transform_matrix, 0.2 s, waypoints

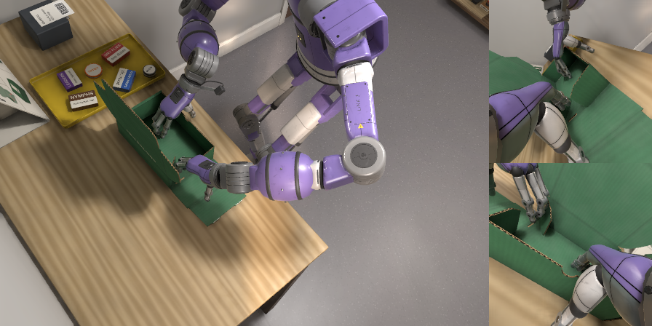R 450 39 18, -3 0 -100, 97 23 -3, 96, tips 16 -12 123, 21 104 125, 4 106 124, -12 107 122. L 484 248 38, 25 -3 -97, -24 96 -10, 94, tips 15 8 124, 21 -101 125, 4 -101 126, -14 -101 122. Base. Camera 758 765 1201, -32 -39 -87, -88 45 13
right matrix: -0.231 0.972 -0.033 0.450 0.973 0.231 -0.003 0.039 0.005 -0.032 -0.999 0.018; gripper: 0.096; thumb: 0.016 -0.012 0.123; index: 0.021 0.104 0.125; middle: 0.004 0.106 0.124; ring: -0.012 0.107 0.122
left matrix: -0.936 -0.245 0.252 0.484 -0.261 0.965 -0.033 0.248 -0.235 -0.097 -0.967 0.038; gripper: 0.094; thumb: 0.015 0.008 0.124; index: 0.021 -0.101 0.125; middle: 0.004 -0.101 0.126; ring: -0.014 -0.101 0.122
base: 0.000 0.000 0.000

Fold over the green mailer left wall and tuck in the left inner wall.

right matrix: -0.230 0.971 -0.069 0.447 0.973 0.230 -0.012 0.037 0.004 -0.070 -0.998 0.009; thumb: 0.015 -0.012 0.123; index: 0.021 0.106 0.124; middle: 0.003 0.101 0.127
left matrix: -0.947 -0.250 0.202 0.471 -0.266 0.962 -0.056 0.273 -0.181 -0.107 -0.978 0.039; middle: 0.004 -0.102 0.125; ring: -0.013 -0.101 0.122
